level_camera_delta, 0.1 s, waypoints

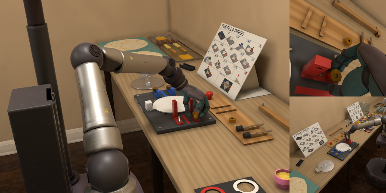R 158 633 1304, -1 100 0, 100 1 -1, 30, tips 15 24 125, 24 69 125, 7 69 126, -10 41 57, -22 41 52. Base. Camera 682, -3 39 92, 100 7 0

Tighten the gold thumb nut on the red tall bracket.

R499501501501439500500t500500500i500501500m500500500r500499507l501498505 B500501500
